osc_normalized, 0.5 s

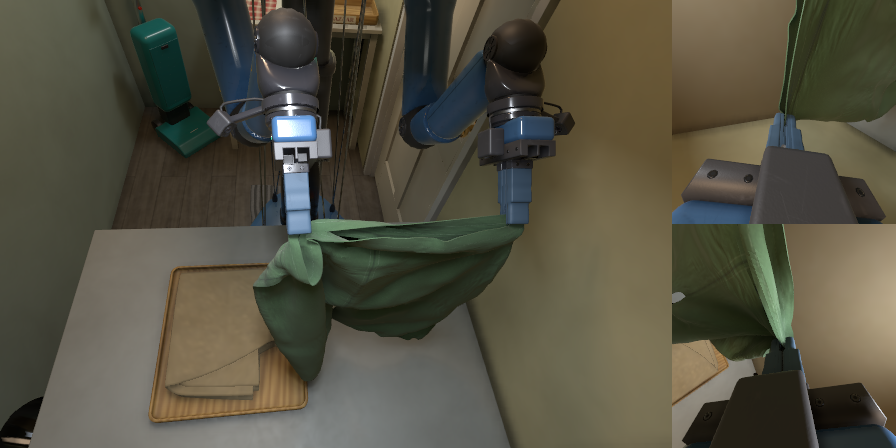R 637 -76 551, 82 3 -57, 57 1 82, 5. L 638 217 551, 82 -3 -57, -57 0 -82, 3. Base. Camera 898 -102 937, -55 15 -82, 12 99 10

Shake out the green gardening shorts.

[-0.025, 0.084, 0.168, 0.006, -0.123, 0.001, 1.00, -0.020, -0.087, 0.173, -0.003, -0.118, -0.003, 0.98, 0.000, 0.000, 0.000]
